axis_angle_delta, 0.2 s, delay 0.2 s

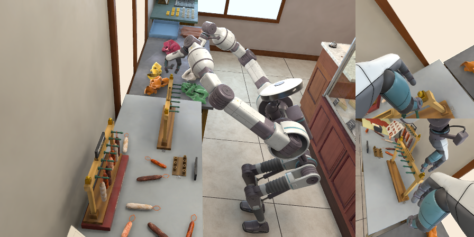R 657 -454 345, 0 0 -100, 70 72 0, 37, tips 22 29 153, 30 87 155, 6 86 154. L 826 -288 340, 1 1 -100, -100 -6 -1, 22, tips 21 -29 153, 23 -88 155, 9 -54 94. Base. Camera 758 1468 1332, 0 -78 -62, -100 -6 8

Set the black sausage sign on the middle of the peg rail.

right position: 0.0 0.0 0.0; thumb: 0.0 0.0 0.0; index: 0.0 0.0 0.0; middle: 0.0 0.0 0.0
left position: 0.0 0.0 0.0; gripper: 11.4; thumb: 0.1 4.1 -0.1; index: 0.7 -3.8 -0.1; middle: -0.3 -6.7 6.1
base: 0.0 0.0 0.0
